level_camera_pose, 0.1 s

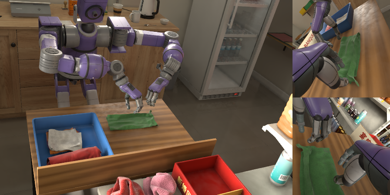R 65 833 1250, 7 100 -7, 91 -9 -40, 30, tips 15 24 125, 21 70 125, 4 69 126, -13 71 122. L 166 845 1354, 1 100 -9, 63 7 77, 29, tips 15 -25 124, 21 -69 126, 4 -69 125, -12 -70 121. Base. Camera 927, 8 52 85, 99 -16 0
R516708563507600493591491460030t500500500i500500500m500500500r500500500 L541711588501600491563507577029t500500500i500500500m500500500r500500500 B500500500

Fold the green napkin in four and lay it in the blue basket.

R522709562507600494597492475030 L541712587501600491571506570029
